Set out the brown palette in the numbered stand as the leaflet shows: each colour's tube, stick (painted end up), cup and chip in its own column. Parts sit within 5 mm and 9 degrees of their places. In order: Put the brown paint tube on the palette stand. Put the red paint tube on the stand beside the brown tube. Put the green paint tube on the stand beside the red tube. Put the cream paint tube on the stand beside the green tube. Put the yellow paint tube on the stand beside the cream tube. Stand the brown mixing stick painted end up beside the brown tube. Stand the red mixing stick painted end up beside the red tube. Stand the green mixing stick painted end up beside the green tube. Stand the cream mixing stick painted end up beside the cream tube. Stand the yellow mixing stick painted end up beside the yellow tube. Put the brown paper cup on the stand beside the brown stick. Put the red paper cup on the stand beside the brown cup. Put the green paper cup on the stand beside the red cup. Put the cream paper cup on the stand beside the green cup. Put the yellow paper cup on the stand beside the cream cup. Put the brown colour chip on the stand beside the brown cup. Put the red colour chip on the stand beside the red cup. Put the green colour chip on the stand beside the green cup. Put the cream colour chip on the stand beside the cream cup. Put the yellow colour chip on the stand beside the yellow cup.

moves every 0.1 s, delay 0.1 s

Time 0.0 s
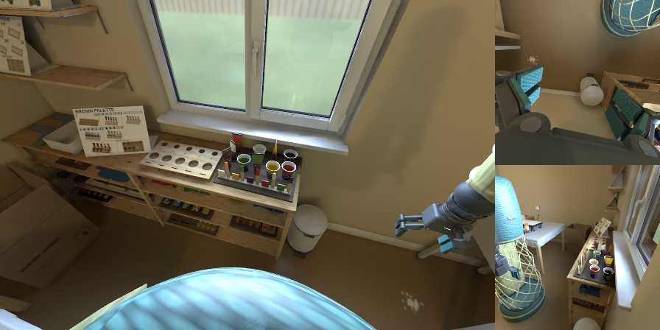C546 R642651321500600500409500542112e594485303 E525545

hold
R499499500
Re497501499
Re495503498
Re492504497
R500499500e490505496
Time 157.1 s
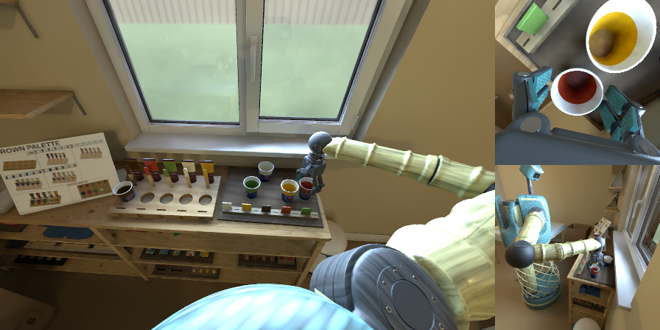C542 R571661403500600500453500589091e662587325 E463542

R499499500500500500479
hold
R500500500
hold
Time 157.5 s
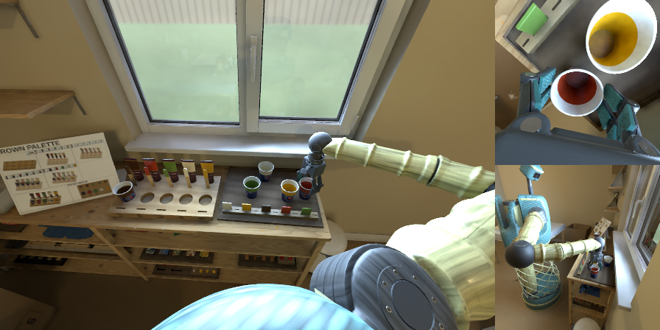C542 R571661403500600500453500589073e662587325 E463542

hold
hold
R499491500
R499480499
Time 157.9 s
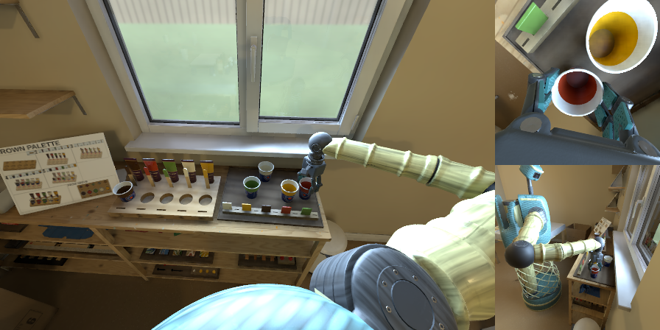C542 R571661403500600500453500589071e662587325 E463542

R498467499
R497457499
R493449499
R488447499
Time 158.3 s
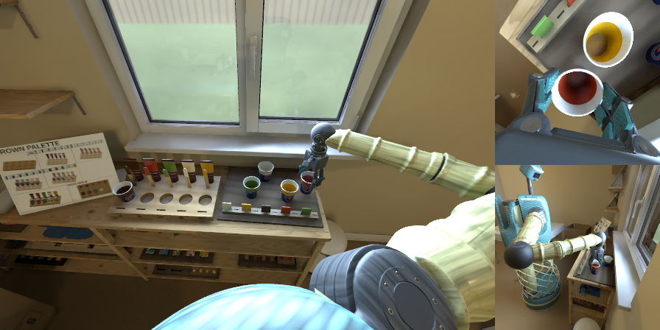C542 R571648403500600500454500589071e662588323 E463542

R482448499
R476451498
R466458498
R458467498500499499500
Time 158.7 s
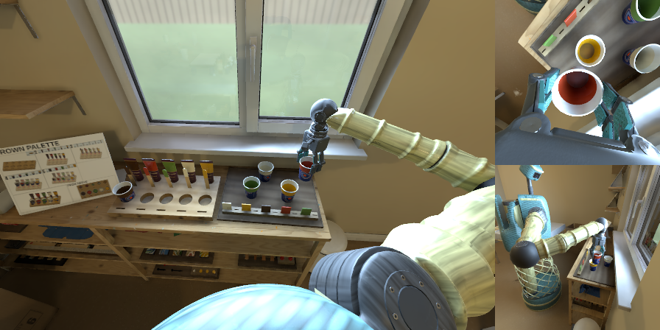C542 R564626402500600500454500589071e659587330 E463542

R450481498500498500500
R446493497499498500500
R445499497
R445501497500498500500
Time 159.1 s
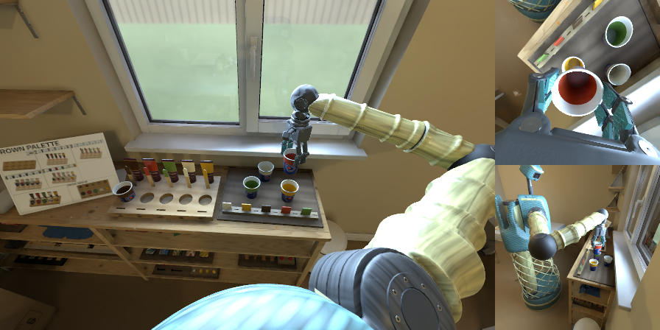C542 R544617401500600500452500588071e650579347 E463542

R446501498
R446501498500499501500
R445501497500499501500e462482536
R444501496500498501500e459484535
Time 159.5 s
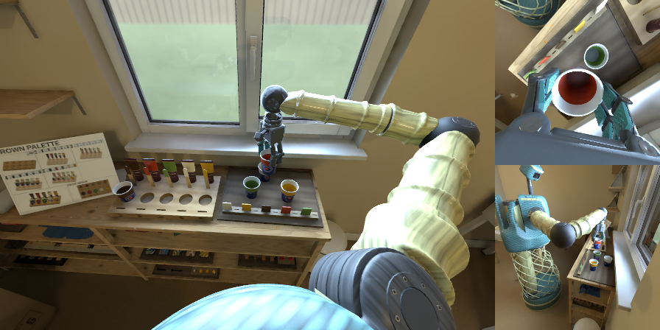C542 R521618400501600500450501587071e635569364 E463542

R444501497e455484534
R445500498501499501500e456486531
R445501497501498501500
R445501497
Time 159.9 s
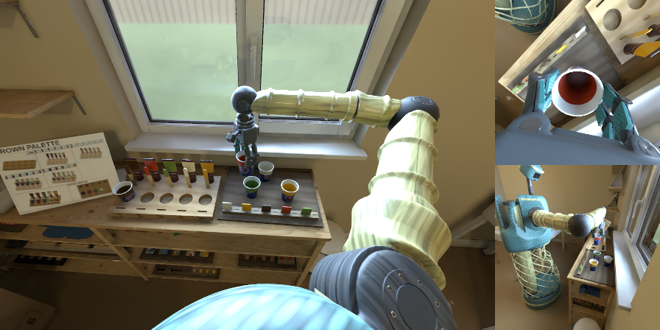C542 R497618399501600500448500586071e616562379 E463542

R445501497500499501500
R445501497500499501500
R445501497500498501500e447491520
R445501497e447494518
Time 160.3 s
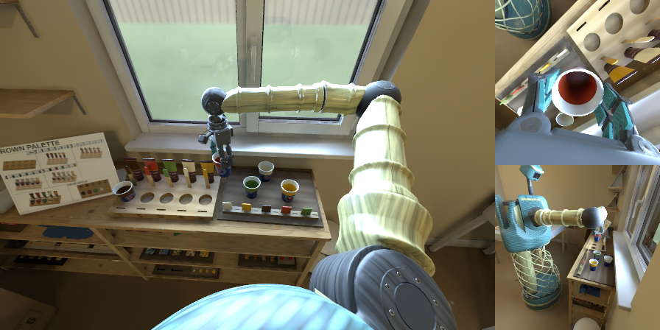C542 R474618398500600500447501585071e594556390 E463542

R444501497501499501500e445496516
R444501498501498501500
R445502498
R446502498500498501500
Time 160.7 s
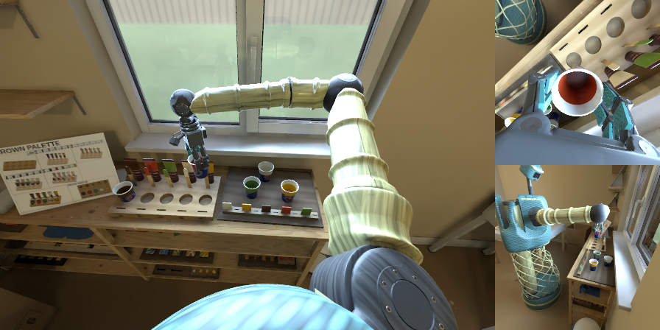C542 R450619396501600500444500583071e570554397 E463542

R445503497
R445505497501498500500
R446508498501497500500e445503501
R446510498e449509500
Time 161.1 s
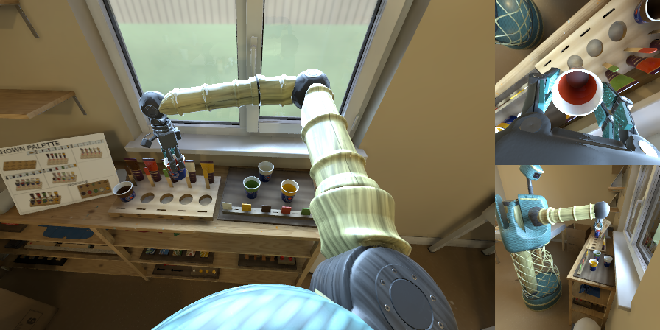C542 R429620395501600499443501582071e546552399 E463542

R447513498501498501500e450510498
R448517498e450508495
R450522498
R454527498
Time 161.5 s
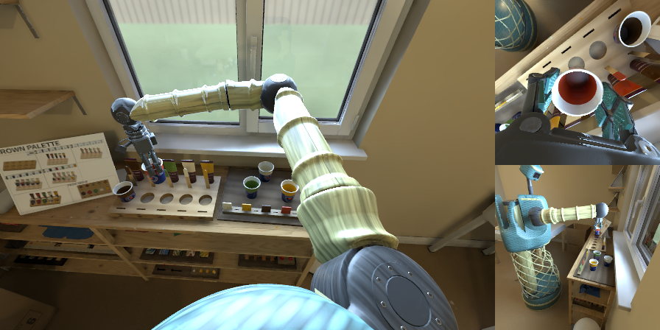C542 R406625394501600500440501580071e523555398 E463542

R461534499
R470540499
R481538500
R491531501
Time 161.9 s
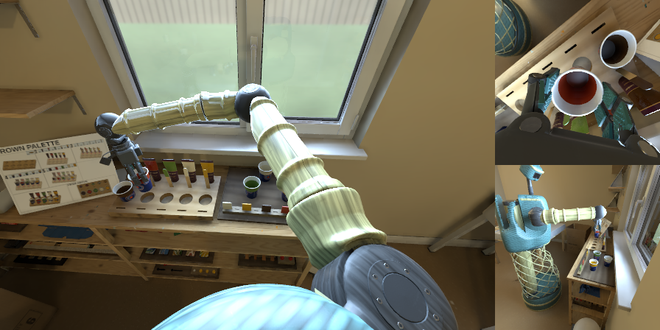C542 R387640393501600500440501580071e505562395 E463542

R498521501
R501514500
R500508500
R499505500
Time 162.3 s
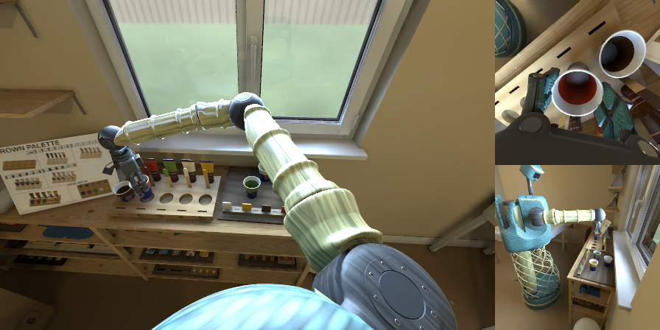C542 R384650393501600500440500580071e502567394 E463542

hold
hold
hold
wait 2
R499506499
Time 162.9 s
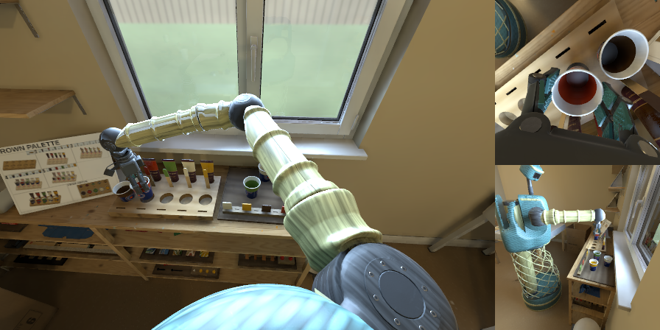C542 R384651393500600500440500580071e502568394 E463542

R498513499
R499518499
R500518499
R500514499
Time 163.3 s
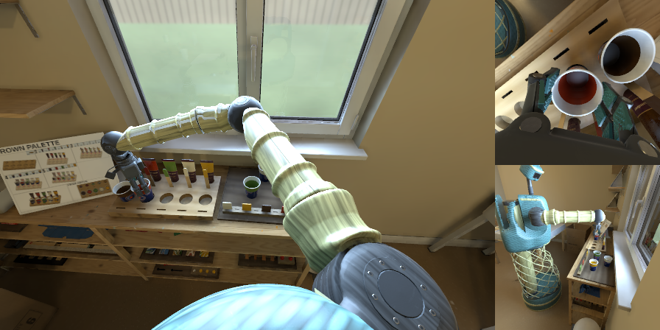C542 R384656393500600500440500580071e501570394 E463542

R500509500
R500504500
hold
hold
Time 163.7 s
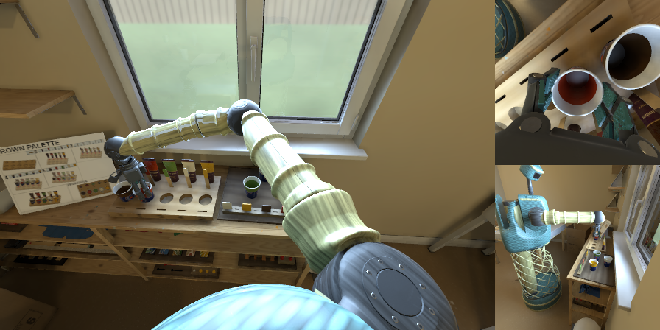C542 R384661393500600500440500580071e500573394 E463542

R500500500500500500513
hold
hold
hold
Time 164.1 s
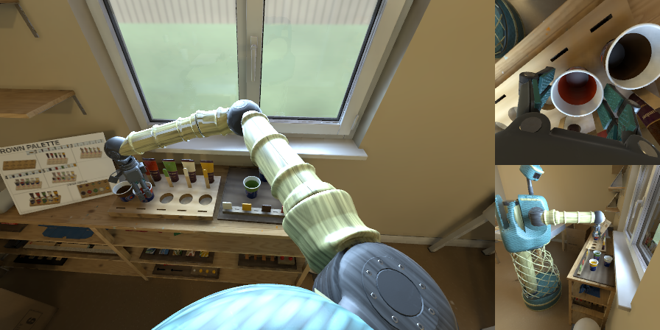C542 R384661393500600500440500580084e500573394 E463542

R500495499e501502502
R500487499
R501475500
R502462500
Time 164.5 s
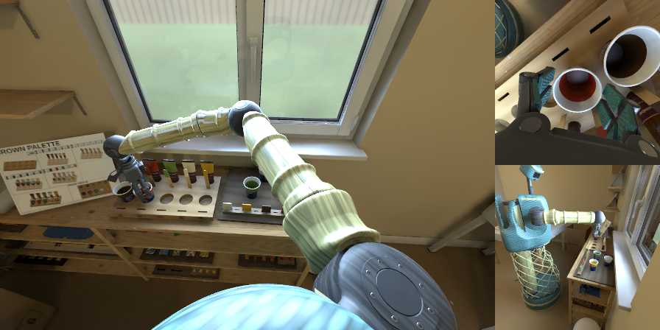C542 R384658393500600500440500580084e501573394 E463542

R506453500
R513451500
R523454502
R533460503
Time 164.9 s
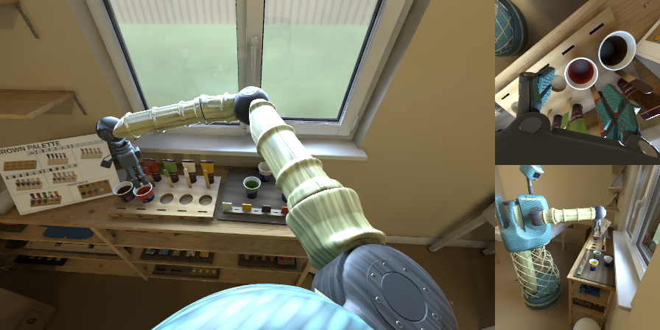C542 R388638393500600501440499580084e506563395 E463542

R542470504499500500500
R548480505e549492508
R552490505499500499514e551498507
R554498505
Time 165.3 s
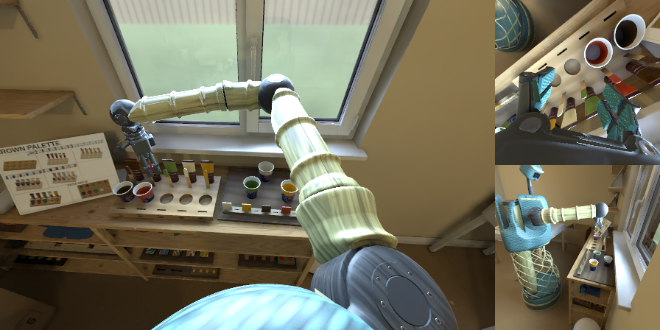C542 R404627395499600501439499580084e524555398 E463542

R554503504
R553506504
R553508504
R554510505e553507497
